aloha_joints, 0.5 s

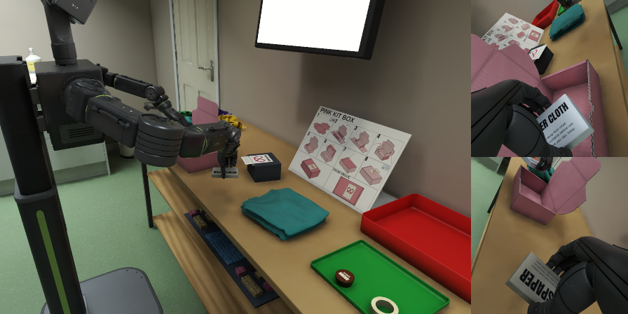R joints 69 77 -86 112 102 -40 -36, 452 -255 887, 3 6 -100, 51 86 7, 45, tips 13 9 105, 17 67 105, 3 67 105, -11 67 103, -23 63 92. L joints 73 70 -91 118 83 -37 -9, 454 195 887, 4 -6 -100, -57 82 -7, 50, tips 13 -7 104, 18 -69 105, 3 -70 105, -11 -70 102, -24 -88 86. Torso joints 704. Base. Camera -27 -1156 1379, 46 79 -40, 86 -50 0
[1.267, 1.224, -1.581, 2.065, 1.443, -0.648, -0.156, 0.63, 0.013, -0.007, 0.104, 0.018, -0.069, 0.105, 0.003, -0.070, 0.105, -0.011, -0.070, 0.102, -0.024, -0.088, 0.086, 1.205, 1.338, -1.506, 1.960, 1.787, -0.701, -0.625, 0.56, 0.013, 0.009, 0.105, 0.017, 0.067, 0.105, 0.003, 0.067, 0.105, -0.011, 0.067, 0.103, -0.023, 0.063, 0.092, 0.704, 0.000, 0.000, 0.000]

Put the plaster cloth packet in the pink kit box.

[1.268, 1.222, -1.581, 2.067, 1.437, -0.650, -0.150, 0.44, 0.014, -0.020, 0.103, 0.017, -0.062, 0.105, 0.003, -0.067, 0.104, -0.010, -0.068, 0.103, -0.024, -0.088, 0.086, 1.204, 1.339, -1.505, 1.957, 1.793, -0.701, -0.632, 0.38, 0.011, 0.022, 0.103, 0.018, 0.060, 0.104, 0.004, 0.062, 0.105, -0.010, 0.065, 0.103, -0.023, 0.064, 0.092, 0.704, -0.008, 0.078, 0.002]
